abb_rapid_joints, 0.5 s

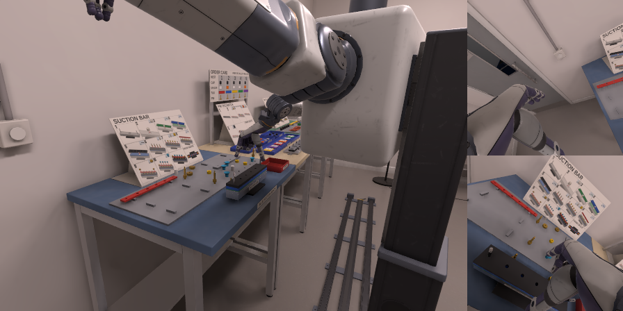R joints 56 51 -76 134 32 -80 71, 438 -128 984, -1 2 -100, 98 19 0, 69, tips 15 -12 123, 15 101 125, 6 44 78, -10 40 66, -22 39 60. L joints 157 73 -101 122 98 -115 70, 353 353 1378, 0 0 -100, -88 -48 0, 96, tips 15 12 123, 21 -106 124, 4 -106 125, -13 -107 122, -28 -104 102. Torso joints 783. Base. Camera -115 624 1257, 62 -74 -28, -77 -64 1
T_ROB_R: MoveAbsJ [56.3,51.1,-76.3,134.1,32.1,-80.4,70.5], vmax, fine, tool0;
T_ROB_R: g_MoveTo 69.4;
T_ROB_R: Set_thumb [15.3,-12.0,123.1];
T_ROB_R: Set_index [15.3,101.2,125.1];
T_ROB_R: Set_middle [6.1,43.6,78.2];
T_ROB_R: Set_ring [-9.8,40.0,66.2];
T_ROB_R: Set_little [-21.7,38.7,59.9];
T_ROB_L: MoveAbsJ [157.4,72.9,-101.2,122.0,98.1,-115.1,70.2], vmax, fine, tool0;
T_ROB_L: g_MoveTo 96.0;
T_ROB_L: Set_thumb [15.0,12.0,123.1];
T_ROB_L: Set_index [21.1,-105.7,124.2];
T_ROB_L: Set_middle [4.0,-106.2,125.3];
T_ROB_L: Set_ring [-12.5,-106.9,121.5];
T_ROB_L: Set_little [-28.1,-104.4,102.2];
Set_torso [782.8];
Set_base [0.0,0.0,0.0];

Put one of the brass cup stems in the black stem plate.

T_ROB_R: MoveAbsJ [57.0,48.7,-74.5,128.8,35.1,-76.9,68.9], vmax, fine, tool0;
T_ROB_R: g_MoveTo 46.4;
T_ROB_R: Set_thumb [15.4,6.3,124.2];
T_ROB_R: Set_index [15.3,90.1,125.2];
T_ROB_R: Set_middle [6.1,44.0,74.5];
T_ROB_R: Set_ring [-9.9,40.7,65.3];
T_ROB_R: Set_little [-21.4,38.6,59.9];
T_ROB_L: MoveAbsJ [157.4,72.9,-101.3,122.0,98.1,-115.1,70.1], vmax, fine, tool0;
